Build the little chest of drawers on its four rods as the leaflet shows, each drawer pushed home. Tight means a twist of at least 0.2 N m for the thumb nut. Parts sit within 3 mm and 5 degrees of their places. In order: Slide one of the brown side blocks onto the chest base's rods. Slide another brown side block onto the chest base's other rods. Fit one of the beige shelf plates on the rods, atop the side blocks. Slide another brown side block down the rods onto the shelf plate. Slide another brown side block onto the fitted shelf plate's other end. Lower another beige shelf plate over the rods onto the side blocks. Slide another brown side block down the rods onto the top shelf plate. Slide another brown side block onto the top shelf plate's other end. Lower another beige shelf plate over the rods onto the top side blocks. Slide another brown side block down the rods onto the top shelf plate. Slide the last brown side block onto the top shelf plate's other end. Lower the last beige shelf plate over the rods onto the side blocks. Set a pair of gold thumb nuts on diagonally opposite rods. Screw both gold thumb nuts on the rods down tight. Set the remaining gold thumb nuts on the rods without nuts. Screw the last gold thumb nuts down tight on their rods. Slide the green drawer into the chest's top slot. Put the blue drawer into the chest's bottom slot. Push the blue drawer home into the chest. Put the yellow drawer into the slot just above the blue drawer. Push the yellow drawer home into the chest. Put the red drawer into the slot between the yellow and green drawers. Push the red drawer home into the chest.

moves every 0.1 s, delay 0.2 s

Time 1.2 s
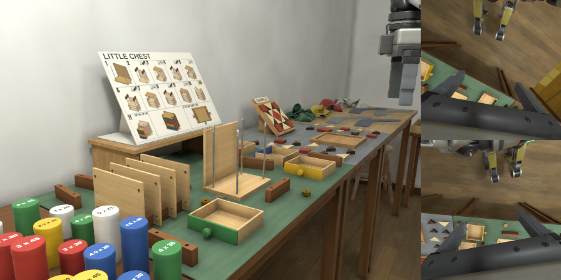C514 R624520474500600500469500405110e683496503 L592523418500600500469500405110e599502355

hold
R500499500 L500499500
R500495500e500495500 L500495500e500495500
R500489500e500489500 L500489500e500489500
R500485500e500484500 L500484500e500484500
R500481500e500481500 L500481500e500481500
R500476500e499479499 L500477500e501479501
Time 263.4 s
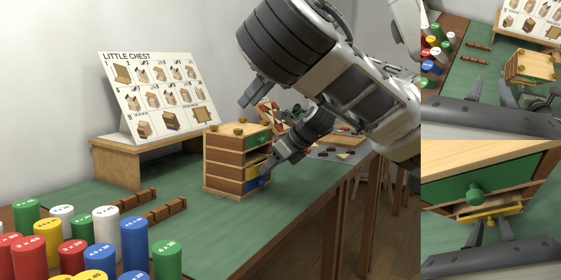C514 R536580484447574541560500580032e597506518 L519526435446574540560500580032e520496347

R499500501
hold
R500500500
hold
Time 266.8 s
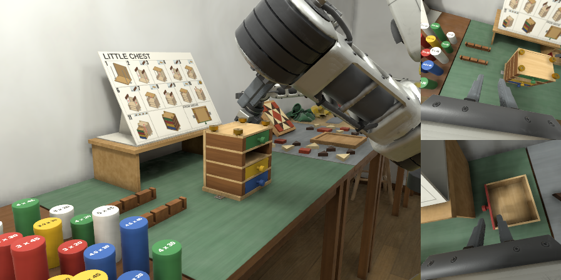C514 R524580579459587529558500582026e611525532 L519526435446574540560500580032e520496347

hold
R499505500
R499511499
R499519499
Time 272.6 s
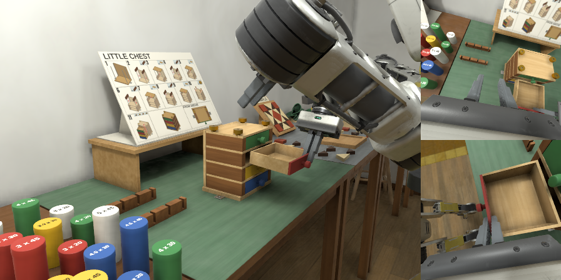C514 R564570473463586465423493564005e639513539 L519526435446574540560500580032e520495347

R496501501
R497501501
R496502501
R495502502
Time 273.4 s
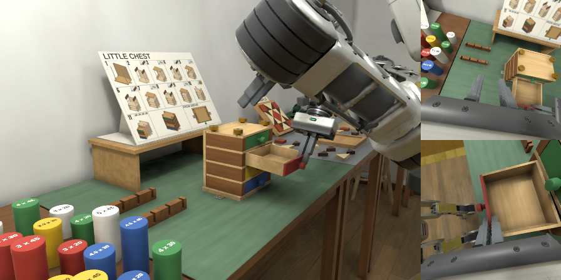C514 R560571475464586464422494563005e636514539 L519526435446574540560500580032e520495347

R499499501
hold
hold
hold
R497499502
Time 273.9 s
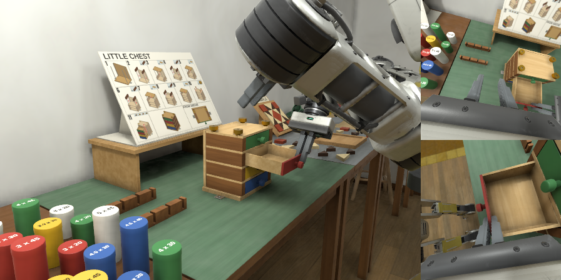C514 R560571475465586464422494562005e636514539 L519526435446574540560500580032e520495347

R494499505499499500500
R491498509498499499500
R487497512498498498500
R486497513499498498500
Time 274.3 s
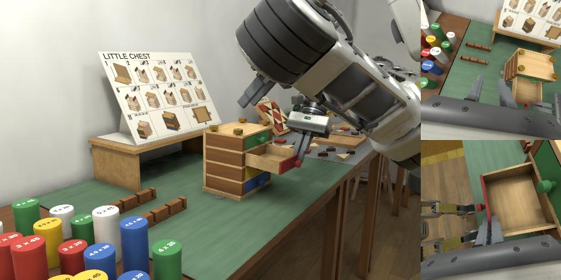C514 R557570478466586462421496562005e635515539 L519526435446574540560500580032e520495347

R486497513499499499500
R489498511499499499500
R493498507
R497499503
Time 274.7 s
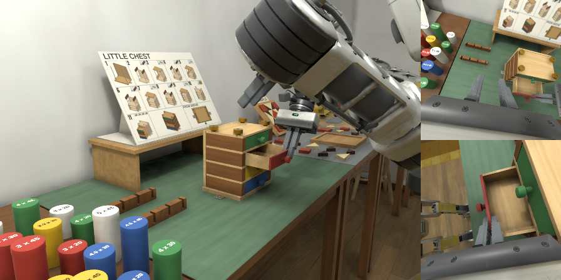C514 R552569483469586460420499560005e632516539 L519526435446574540560500580032e520495347

R499499501500500500517
R501495503
R504490505
R506484506500503501500
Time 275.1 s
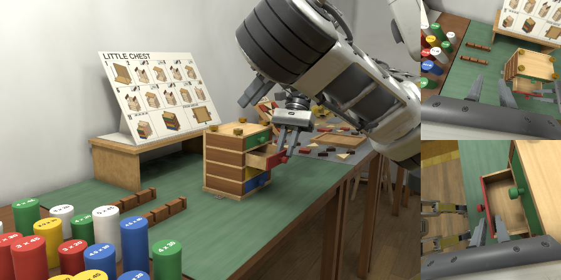C514 R551568484470586459420500560022e632516538 L519526435446574540560500580032e520495347

R505479505500507501510e515488500
R502479502500515502500
R499483496499522503500
R497489493499527504500
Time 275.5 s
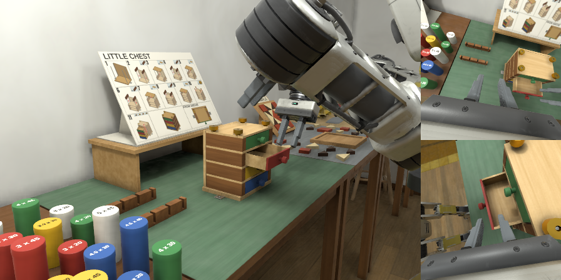C514 R553560486463586464428498569032e637512538 L519526435446574540560500580032e520496347

R496493491499530504500
R496496490499531504500
R496499491499531504500
R496502491499532504500e476477487
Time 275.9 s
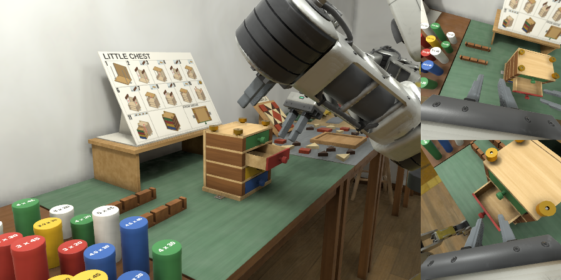C514 R551556482446582483464496593032e638504536 L519526435446574540560500580032e520495347

R495502491499532505500e468477483
R496502492499532505500e463480480
R497502492499532504500
R500507491499531504500
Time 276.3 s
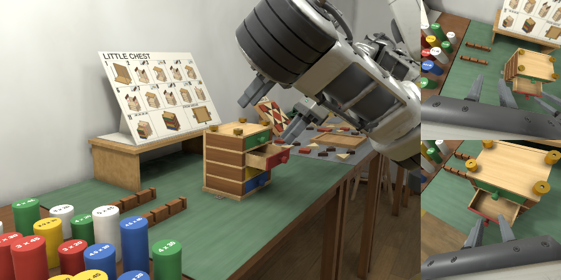C514 R550557478439578514517496598032e625494529 L519526435446574540560500580032e520495347

R501512492499530505500
R501520494499525504500e459500473
R499524496499519503500
R499521499500511501500
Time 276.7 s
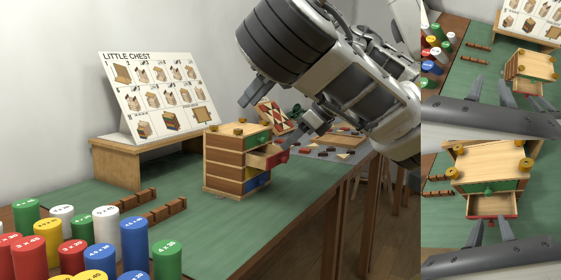C514 R550564475444574537555500584032e606491516 L519526435446574540560500580032e520495347

R499514501500504500500
R498507502
R496502503
R493501506
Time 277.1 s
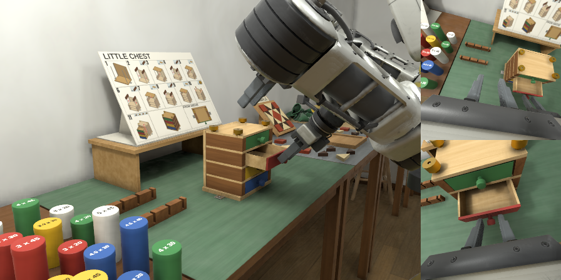C514 R549569475446574540560500580032e599495513 L519526435446574540560500580032e520495347

R489500509
R485500512
R483500514
R482500514e503501503
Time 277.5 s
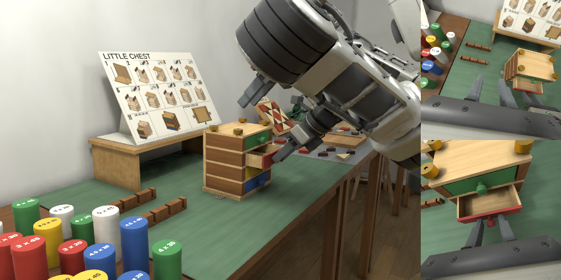C514 R544569478447574540560500580032e600496515 L519526435446574540560500580032e520495347

R482500513
R486499511
R490500508
R494500505
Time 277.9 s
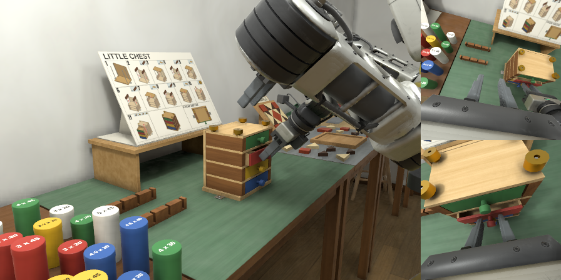C514 R537569484447574540560500580032e601497517 L519526435446574540560500580032e520495347

R496500503
hold
hold
hold
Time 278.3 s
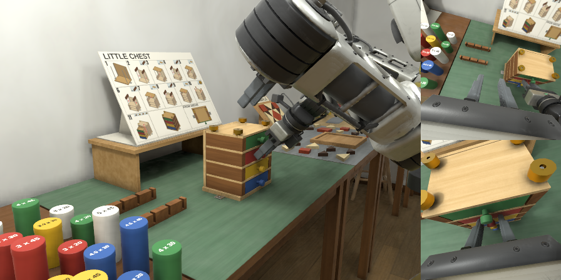C514 R535569485446574540560500580032e601498517 L519526435446574540560500580032e520495347

R504497497
R509493494
R517487491
R525482490500500500538
R534477493e521480502
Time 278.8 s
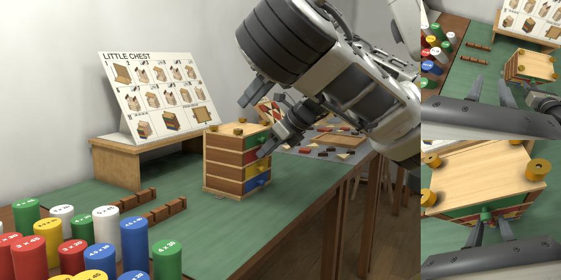C514 R538567484446574540560500580032e603495517 L519526435446574540560500580032e520495347

R538471498e531478505
R533464506e540481509
R526459514e547485512
R523458524
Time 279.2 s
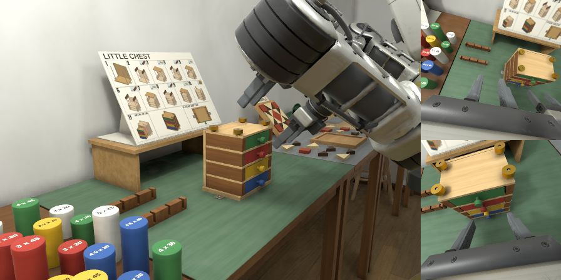C514 R554554483446574540560500580070e616487520 L519526435446574540560500580032e520496347

R523462533
R525472540
R529482543
R532491542
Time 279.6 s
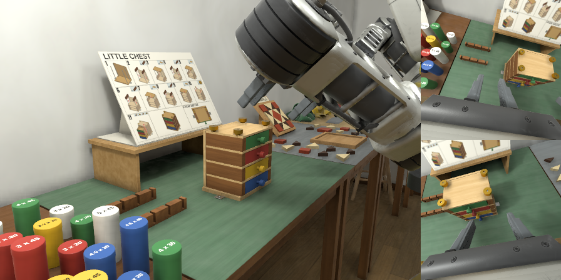C514 R564538496446574540560500580070e641489529 L519526435446574540560500580032e520496347

R532498539e555533508
R525503529
R516503517
R507502508
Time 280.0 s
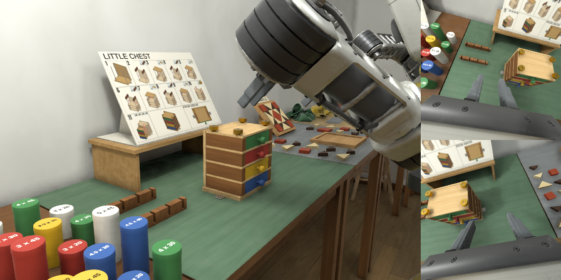C514 R576536512446574540560501580070e664503533 L519526435446574540560500580032e520496347

hold
hold
R500500500
hold
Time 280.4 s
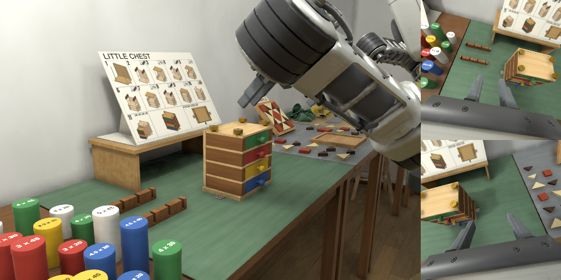C514 R579536515446574540560500580070e667505534 L519526435446574540560500580032e520496347

hold
hold
hold
hold
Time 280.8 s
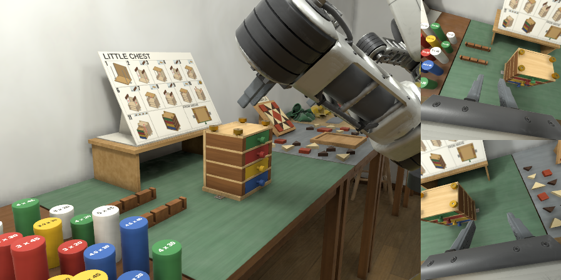C514 R579536515447574540560500580070e667505534 L519526435446574540560500580032e520495347

hold
hold
hold
hold
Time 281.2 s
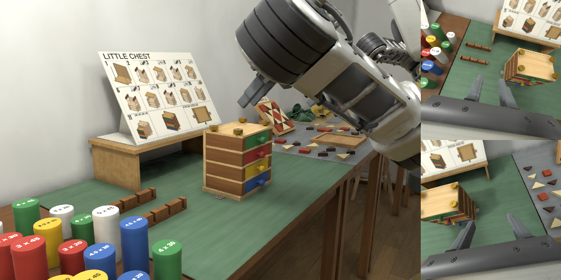C514 R579536515447574540560500580070e667505534 L519526435446574540560500580032e520495347

done
